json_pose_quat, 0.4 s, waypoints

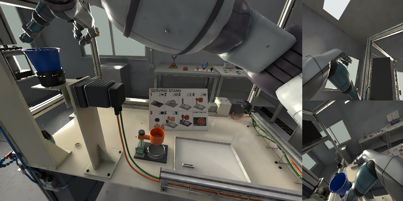R 576 341 599, 22 81 -55, 97 -26 -1, 119, tips 22 -13 152, 29 127 155, 5 129 155. L 294 620 769, 93 27 -25, 0 -68 -73, 119, tips 21 14 152, 30 -130 154, 6 -130 154. Base. Head 10 27. Camera 230 16 600, 88 15 -45, 17 -98 0
{"right": {"position": [0.576, 0.341, 0.599], "rotation": [0.291, -0.700, -0.534, -0.376], "gripper": 0.119, "thumb": [0.022, -0.013, 0.152], "index": [0.029, 0.127, 0.155], "middle": [0.005, 0.129, 0.155]}, "left": {"position": [0.294, 0.620, 0.769], "rotation": [0.328, -0.759, 0.224, -0.515], "gripper": 0.119, "thumb": [0.021, 0.014, 0.152], "index": [0.030, -0.130, 0.154], "middle": [0.006, -0.130, 0.154]}, "base": [0.000, 0.000, 0.000], "head": [0.174, 0.472]}

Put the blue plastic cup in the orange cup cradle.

{"right": {"position": [0.580, 0.354, 0.590], "thumb": [0.022, -0.013, 0.153], "index": [0.030, 0.129, 0.154], "middle": [0.005, 0.130, 0.155]}, "left": {"rotation": [0.326, -0.761, 0.222, -0.514], "thumb": [0.021, 0.013, 0.152]}}
